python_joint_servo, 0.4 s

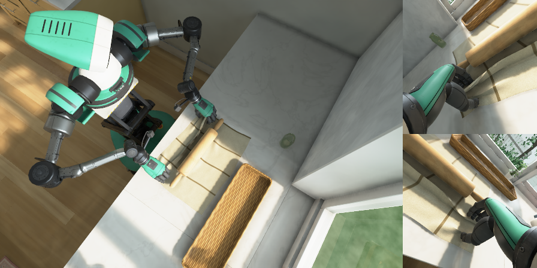R joints 98 67 -94 125 -126 69 -114, 493 -199 930, 1 0 -100, 100 0 1, 44, tips 15 13 124, 21 73 126, 4 72 125, -12 71 122, -27 90 109. L joints 91 53 -86 119 50 -75 71, 517 134 930, 2 -2 -100, -100 -1 -2, 43, tips 14 -13 124, 21 -71 125, 4 -72 125, -13 -71 122, -28 -74 109. Torso joints 228. Base. Camera 815 -299 2082, -22 29 -93, 83 55 -2
right.servo_j([1.711, 1.169, -1.637, 2.190, -2.201, 1.201, -1.987])
right.gripper.move(0.044)
right.move_thumb(0.015, 0.013, 0.124)
right.move_index(0.021, 0.073, 0.126)
right.move_middle(0.004, 0.072, 0.125)
right.move_ring(-0.012, 0.071, 0.122)
right.move_little(-0.027, 0.090, 0.109)
left.servo_j([1.588, 0.929, -1.503, 2.075, 0.876, -1.313, 1.237])
left.gripper.move(0.043)
left.move_thumb(0.014, -0.013, 0.124)
left.move_index(0.021, -0.071, 0.125)
left.move_middle(0.004, -0.072, 0.125)
left.move_ring(-0.013, -0.071, 0.122)
left.move_little(-0.028, -0.074, 0.109)
torso.move(0.228)
base.move(0.000, 0.000, 0.000)

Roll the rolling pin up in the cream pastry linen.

right.servo_j([1.703, 1.154, -1.641, 2.160, -2.204, 1.188, -1.994])
right.gripper.move(0.020)
right.move_thumb(0.015, 0.020, 0.124)
right.move_index(0.021, 0.064, 0.125)
right.move_middle(0.004, 0.064, 0.125)
right.move_ring(-0.012, 0.063, 0.122)
right.move_little(-0.027, 0.091, 0.109)
left.servo_j([1.581, 0.916, -1.507, 2.048, 0.868, -1.301, 1.229])
left.gripper.move(0.029)
left.move_thumb(0.015, -0.020, 0.124)
left.move_index(0.021, -0.063, 0.126)
left.move_middle(0.004, -0.064, 0.125)
left.move_ring(-0.013, -0.063, 0.122)
left.move_little(-0.028, -0.066, 0.109)
